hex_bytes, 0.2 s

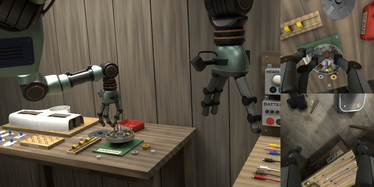R 172 202 670, 0 100 0, -39 0 92, 126, tips 0 -75 146, 12 74 147, -12 74 147. L -152 421 1441, -2 100 5, 75 -2 66, 24, tips 0 14 146, 12 -41 146, -12 -13 148. Base. Camera 1323, -1 21 98, 100 7 0

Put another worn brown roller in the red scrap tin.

8008008008008008000008008008008008008008008008008DD99E7827087B44D2EE0800800800800800800800800800800800800
